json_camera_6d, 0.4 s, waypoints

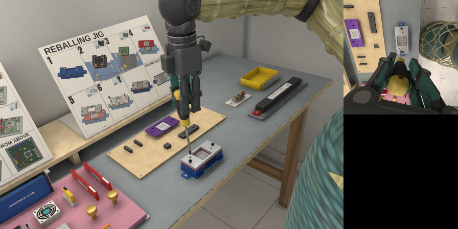R 35 -29 705, 8 85 52, 42 45 -79, 31. Camera 570, -9 -84 -53
{"arm": {"position": [0.035, -0.029, 0.705], "rotation": [0.905, -0.284, 0.316, 0.417, 0.446, -0.792], "gripper": 0.031}}

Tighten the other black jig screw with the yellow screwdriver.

{"arm": {"position": [0.034, -0.014, 0.700], "rotation": [0.885, -0.305, 0.351, 0.457, 0.434, -0.776], "gripper": 0.023}}
